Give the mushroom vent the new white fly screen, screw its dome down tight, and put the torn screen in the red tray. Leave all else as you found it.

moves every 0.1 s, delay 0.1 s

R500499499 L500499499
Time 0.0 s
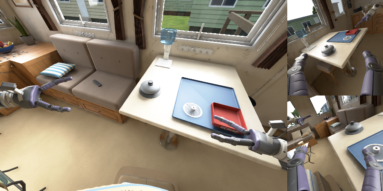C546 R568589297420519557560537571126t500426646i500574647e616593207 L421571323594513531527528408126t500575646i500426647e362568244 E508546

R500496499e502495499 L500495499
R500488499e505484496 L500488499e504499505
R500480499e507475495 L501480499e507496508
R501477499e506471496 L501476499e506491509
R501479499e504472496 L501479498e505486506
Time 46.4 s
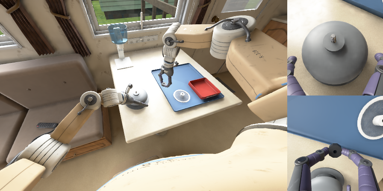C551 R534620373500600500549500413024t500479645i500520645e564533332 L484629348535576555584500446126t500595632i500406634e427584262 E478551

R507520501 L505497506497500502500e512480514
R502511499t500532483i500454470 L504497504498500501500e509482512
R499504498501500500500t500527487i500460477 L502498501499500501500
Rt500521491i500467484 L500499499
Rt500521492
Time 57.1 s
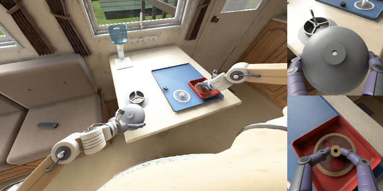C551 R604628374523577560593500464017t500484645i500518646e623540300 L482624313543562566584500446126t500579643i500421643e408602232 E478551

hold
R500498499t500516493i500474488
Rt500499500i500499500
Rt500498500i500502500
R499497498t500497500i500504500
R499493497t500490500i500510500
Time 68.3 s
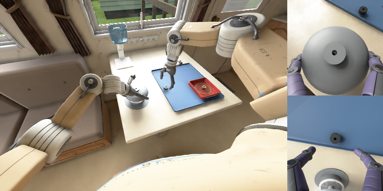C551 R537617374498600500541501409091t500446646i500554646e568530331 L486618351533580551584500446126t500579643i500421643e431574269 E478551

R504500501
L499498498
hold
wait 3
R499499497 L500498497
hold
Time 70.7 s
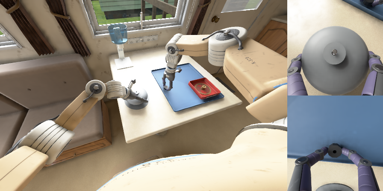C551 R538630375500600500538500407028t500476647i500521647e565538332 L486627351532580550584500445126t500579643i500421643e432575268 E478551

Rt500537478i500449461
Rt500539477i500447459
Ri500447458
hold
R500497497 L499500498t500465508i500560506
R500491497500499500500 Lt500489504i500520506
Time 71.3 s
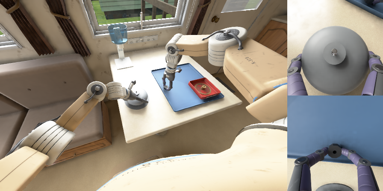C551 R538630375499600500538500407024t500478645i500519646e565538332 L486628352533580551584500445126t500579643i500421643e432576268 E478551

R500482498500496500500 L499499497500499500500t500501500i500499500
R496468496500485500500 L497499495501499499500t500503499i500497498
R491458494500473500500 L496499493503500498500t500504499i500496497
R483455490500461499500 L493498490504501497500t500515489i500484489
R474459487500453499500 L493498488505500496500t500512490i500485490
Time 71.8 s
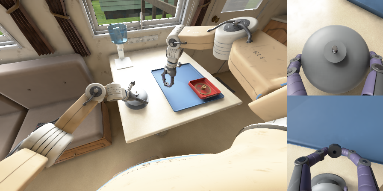C551 R537619374499600500555501417024t500478645i500519646e566531331 L485628350533579552584500446126t500584641i500418641e430578267 E478551

R469468485500450500500 L492498487506500496500t500506494i500493495
R467475483500447500500 L491499486507500496500t500499500i500501500
R467479483500447500500 L491500486507500495500t500498502e477515481
R466481483500447500500 L491501485507500495500
R467483484500448500500 L492501486506500496500t500499501
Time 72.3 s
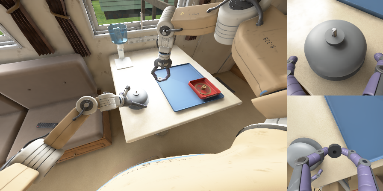C551 R522603367500600501600500491024t500478645i500519646e558518329 L481628345538570560584500446126t500593633i500408634e420588258 E478551

R465485483500448500500 L492502487506500496500
R463487482500449500500 L493501490505500497500
R460489481500448500500 L495501492504501497500
R456491479500450500500 L498500495
R456494479500456500500 L499499497
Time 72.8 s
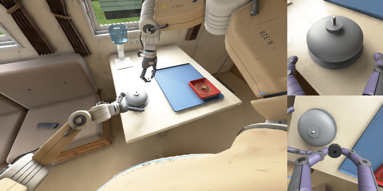C551 R503597359500600500567500574024t500478645i500519646e544510324 L478629339543562566584500446126t500592634i500408635e412593249 E478551

R462497481500467500500
R472498486500481501500
R485499492500491501500
hold
hold
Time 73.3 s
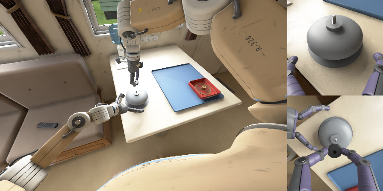C551 R487595352500600500524500597024t500478645i500519646e531509318 L478630339543562566584500445126t500592634i500408635e412594248 E478551

hold
hold
hold
R502498499 L500499500
L500499501
hold
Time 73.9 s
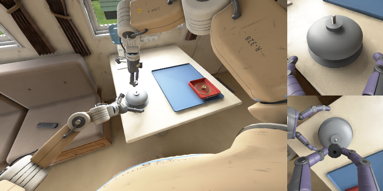C551 R487596352500600500523500597024t500478645i500519646e531509318 L478630339543562566584500445126t500592634i500408635e412594248 E478551

hold
hold
R500502499 L501499499500499500500t500488509i500512509
R500507500
R500513500 Lt500487508i500512508
R500519500 L501499499t500488505i500513506
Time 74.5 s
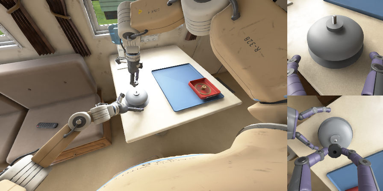C551 R487597352500600500523500597024t500478645i500519646e531510318 L478630339543562566584500446126t500584641i500415640e412594248 E478551

R501522499 Lt500490503i500513504
R501522499i500446457 L502500499
R501518499 Lt500497501i500513501
R501514499 L501499500t500497500i500507500
R501508499 L501499500t500494500i500505500
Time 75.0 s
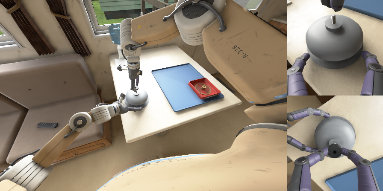C551 R486608352500600500523500597024t500478645i500519646e530516320 L479630339543562566584500446121t500571646i500433647e413594248 E478551

R500505499 Lt500491500
R500503499 L501501499t500490503i500519502
R501503498 L500503499t500500499i500503500
R501504498 L500505499t500500499
R501506498 L500506499t500500498i500494499
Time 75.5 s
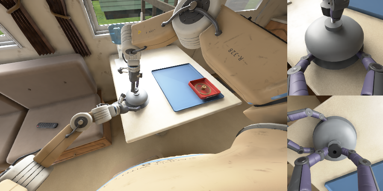C551 R486611353500600500523500597024t500478645i500519646e529519321 L479631340543562566584500446096t500560648i500447648e413594248 E478551

R501508499 L499508499i500494499
R502509499 L498510500499500500500
L498510500i500494499
Ri500447459 Li500493499
Li500492500
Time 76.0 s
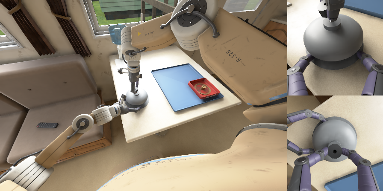C551 R486612354499600501523499597024t500479645i500519646e529520322 L479632341543560568584502445099t500560646i500445646e413595249 E478551

R503507498 Lt500499501i500491500
hold
Li500490500
Li500490500
R500500498500504500500 Li500489499
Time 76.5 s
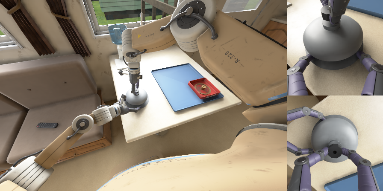C551 R486614353500600501523499597024t500479645i500519646e528521322 L479632340543560568584502446099t500560646i500444646e413595248 E478551

R501501498499509500500 Li500488499
R501501498499518500500
R501501498499529500500 Li500487499
R501501498500542500500 Lt500500499
R500501498500553500500 Li500486498
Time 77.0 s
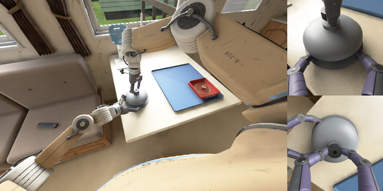C551 R487614353500600501546500589024t500479645i500519646e529522323 L479632340543560568584502446099t500559647i500444647e413595249 E478551

R500501498499559500500
R500501499499559501500 Lt500501500i500485497
R500501499499560501500
R500501499499559500500e498508501 Li500484497
R500501499499560500500
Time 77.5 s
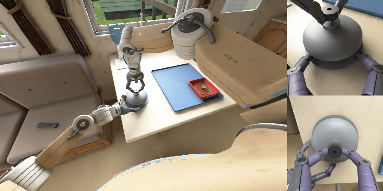C551 R486614353499600501599500512024t500479645i500519646e530528324 L479632340542560568584502446099t500559646i500443647e413595249 E478551

R500501499500559500500e499504500 Lt500502500i500484497
R500501500500559500500e498501500
R500501500500561500500e498500499 Li500483496
R500501500500560501500e501501501 Li500483496
R501501500500559501500e501501500 Lt500502500i500483496e500498502
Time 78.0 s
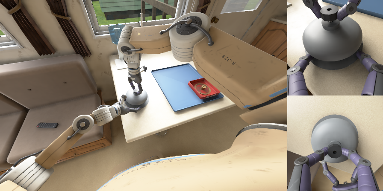C551 R486614353500600500567500426024t500479645i500519646e528529324 L479632340543560568584502446100t500559646i500443647e413595249 E478551

R501501500500559500500e500500501
R501501500500559500500 Lt500502500i500484496
R501501500500560500500e500502500
R502501500500561500500e500502501
R502501500500559500500e500500501 Lt500503500i500485497
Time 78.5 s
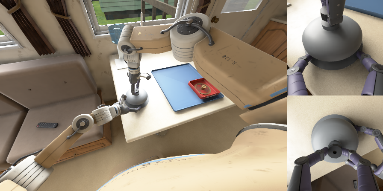C551 R486614353500600500459500409024t500479645i500519646e529529324 L480632340543560567583502445102t500559646i500440646e413594249 E478551

R502501500500560500500e500500500 Le501500501
R502501500500560500500e501501501
R502501500500560499500e499501501
R502501499500560499500 Li500487497
R502501499500560499500e498500500
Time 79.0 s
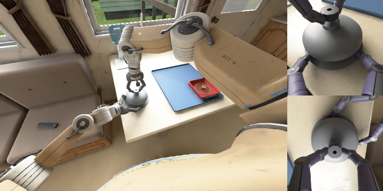C551 R486614353499600500401499489024t500479645i500519646e529528324 L480631340543560567583502445104t500560646i500439646e413594249 E478551

R502501499500559500500
R502501498500560500500e501500501 Lt500501500i500495499
R502501498500560500500e501501501 Lt500492501i500511502
R502501498500559500500 Lt500485501i500523502
R502501498499550500500 Lt500482501i500527501
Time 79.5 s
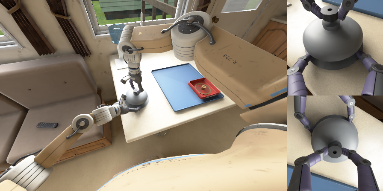C551 R486614353499600501441499581024t500479645i500519646e530528324 L479631340543560567584502445103t500560646i500440646e413594249 E478551

R502501498499537500500 Lt500485501i500522501
R501501498500521499500e495502499 Lt500488501i500517502
Lt500491501i500512502
Lt500493500i500509501
R501501498499500500500 Lt500495500i500507501
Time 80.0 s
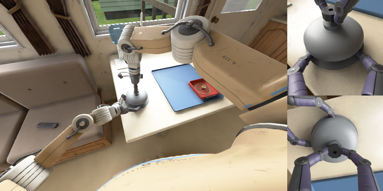C551 R487615353500600501493499600024t500479645i500519646e530530324 L479632341543560568584502445102t500560646i500441647e413594249 E478551

Lt500496500i500505501
Lt500497501i500504501
Rt500530485i500456473 Lt500498501i500503501
R501501498500497500500t500511496i500482494
R501501498500492500500t500499500i500501500
R501501498499482500500t500497500i500502500 Lt500498500i500502501
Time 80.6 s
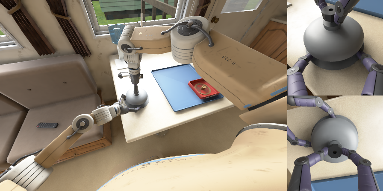C551 R487615353500600501493499600024t500479645i500519646e530530324 L479632341543560568584502445102t500560646i500441646e413594249 E478551

R501501498499470499500t500495500i500504500
R501500499500457500500t500493501i500506500
R501498499500448500500i500507500
R501497499500442500500t500499501
R500498499500442500500i500502500e498487497
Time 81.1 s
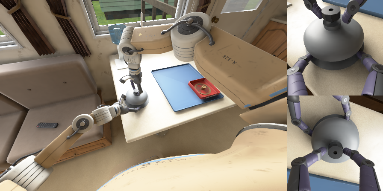C551 R487615353500600500437500578039t500471645i500527646e530528324 L479632341543560568584502445102t500560646i500441646e413594249 E478551

R501498499500442500500i500499500
R501499499500442500500e499496499
R500498499500441500500
R500499499500441500500e499500500
R501498499500442500500e499502500
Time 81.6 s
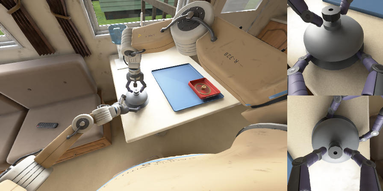C551 R487615353500600500401500486040t500472646i500528646e529524323 L479632341543560568584502445102t500560646i500441646e413594249 E478551

R501499499500443500500
R500499500500443500500e499502501
R500499499500442500500
R501499499500441500500e499503500
R500498499501442500500e500501500
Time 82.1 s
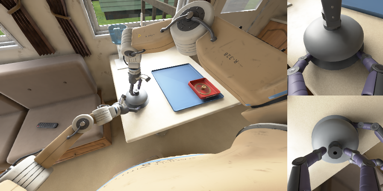C551 R487615353500600500462500408039t500472646i500528646e529524323 L479632341543560568584502445102t500560646i500441646e413594249 E478551

R501499499500442500500e499502500
R501498499500442500500e498501499
R500498499500442500500e499500500
R500499499500441500500e499501500
R500499499500441500500e498500499
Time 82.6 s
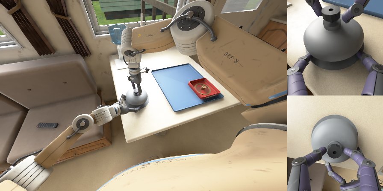C551 R487614353500600500559500420039t500472646i500528646e529524323 L479632341543560568584502445102t500560646i500441646e413594249 E478551

R501498499500442500500e499502500
R501498499501443500500
R501499499500441500500e499502500
R500498499500442500500e499502500
R501499499500443500500
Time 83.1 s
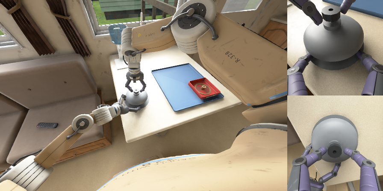C551 R487614353500600500599500510039t500472646i500528646e529523322 L479632341543560568584502445102t500560646i500441646e413594249 E478551

R501499500500451500500e499501500
R501499499500463500500
R500499499500480500500
R501499499500493500500
hold
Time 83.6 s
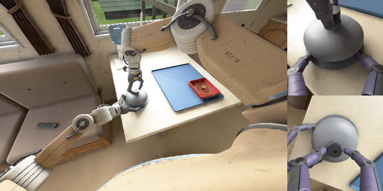C551 R487614353500600500567500575039t500472646i500528646e529522322 L479632341543560568584502445102t500560646i500441646e413594249 E478551

hold
R500500499500501500500t500505500i500495500
R500500499500503500500
R501500499500505500500t500505500
R501500499500509500500t500504500i500495500
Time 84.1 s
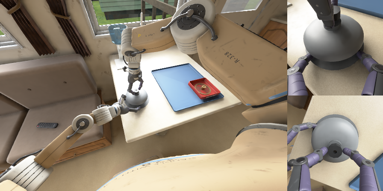C551 R487614353500600500567500574033t500475646i500525646e529523322 L479632341543560568584502445102t500560646i500441646e413594249 E478551

R501500499500518500500t500507498i500490497
R501499500500528500500t500523490i500468485
R501499500500541500500t500536480i500452468
R501499500500552500500t500538477i500449463
R501498500500557500500t500539477
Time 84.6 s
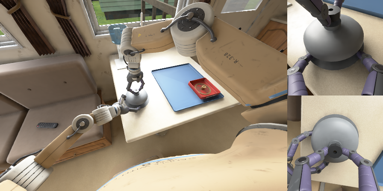C551 R487614353500600500591500542025t500479645i500520645e529525323 L479632341543560568584502445102t500560646i500441646e413594249 E478551

R501498500500558500500t500538478i500450465
R502498500500558500500e500504499
R502498500500558500500t500537478
R502498500500558499500e497499500
R502498499500558499500
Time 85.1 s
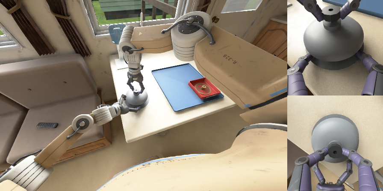C551 R486614353499600500583500444024t500479645i500520645e530529324 L479632341543560568584502445102t500560646i500441646e413594249 E478551

R502498499500559499500e497499499
R502498499500558500500e500497501
R502498499500558500500
R503498499500558500500e500501501
R502498499500558500500e499500499
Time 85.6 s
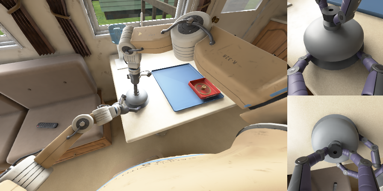C551 R486615353500600500495500400024t500480645i500520645e530529324 L479632340543560568584502445102t500560646i500441646e413594248 E478551

R502498499500559500500e499499500
R502498498500558500500e499499500
R502498498500558500500e498499499 Le501502502
R502498498500558500500e497499498
R501498498499558500500e497501499 Le501502502
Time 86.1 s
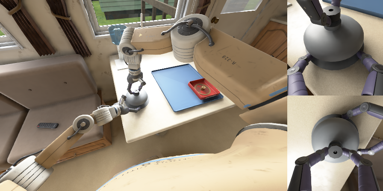C551 R487616353499600501412500453024t500480645i500521645e530529324 L479633340543560568584502445102t500560646i500441646e413594248 E478551

R501498498499558500500i500449463e497502499
R501499498500559500500e499502500
R501498498500559500500e499499500
R501498498500558500500e498499499 Le502501500
R501498499500559500500
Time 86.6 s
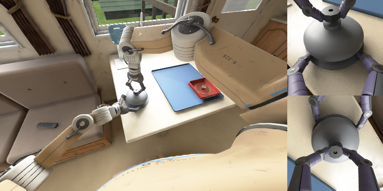C551 R487615353500600500414500551024t500480644i500521646e530529324 L479632340543560568584502445102t500560646i500441646e413594249 E478551

R500498499500556500500
R500498499500548500500
R501498499500537500500
R501498499500521500500
hold
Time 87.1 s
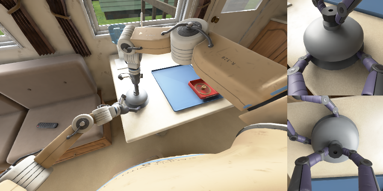C551 R487615353500600500486500599024t500480645i500521645e529532324 L479632341543560568584502445102t500560646i500441646e413594249 E478551

hold
hold
R501498499500497500500t500520492i500470486
R501498499500492500500t500499500i500499500e499495499
R501498499500482500500t500498500i500502500
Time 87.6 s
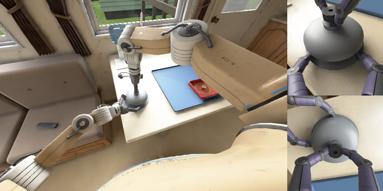C551 R487615353500600500492500600025t500480645i500521646e529532324 L479632341543560568584502445102t500560646i500441646e413594249 E478551

R500498499500470500500t500497500i500504500
R500499499500458500500t500497500i500503500
R500499499500448500500
R501499499500444500500
R501498498500442500500e500488498
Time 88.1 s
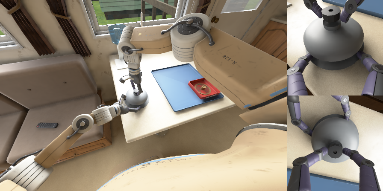C551 R487615353500600501437499578034t500475645i500525646e530529324 L479632341543560568584502445102t500560646i500441646e413594249 E478551

R501498499500442500500t500499500i500502500
R501498499500443500500t500498500
R501499499500442500500t500498501i500502501e498498498
R501499499500443500500
R500499499500441500500t500499501e497501498
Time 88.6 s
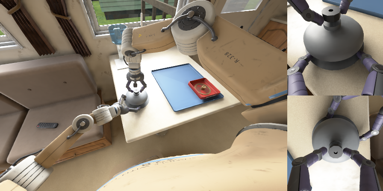C551 R487615353500600500401500487037t500473645i500527646e530524323 L479632341543560568584502445102t500560646i500441646e413594249 E478551

R500498499500441500500e498501499
R500499499500442500500e498504500
R501498499500442500500e499502500
R501499499501442500500e499501499
R501499499501441500500e499500499
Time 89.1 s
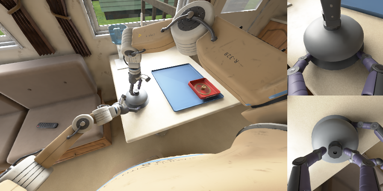C551 R487615353500600500451500413039t500472646i500528647e529524323 L479632341543560568584502445102t500560646i500441646e413594249 E478551

R500498499500442500500e498500499
R500499499500442500500e497503499
R500499499500443500500e498503500
R501499499500442500500
R501499499501442500500e499500499
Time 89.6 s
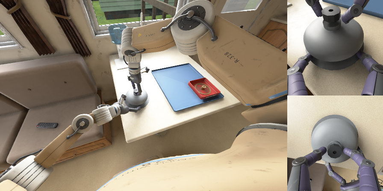C551 R487614353500600500559500419039t500472646i500528647e529524323 L479632341543560568584502445102t500560646i500441646e413594249 E478551

R501498499501442500500e500501500
R500499499500442500500e498504500
R500499499500443500500e498503500
R500499499500441500500
R501499500500443500500e499501500
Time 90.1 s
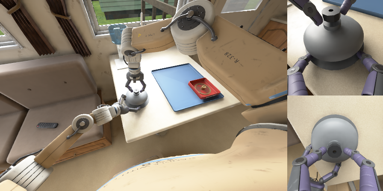C551 R487614353500600500600500508039t500472646i500528647e529524323 L479632341543560568584502445102t500560646i500441646e413594249 E478551

R501498499500453500500
R501499499500464500500
R500498499500480500500
R500499499
hold
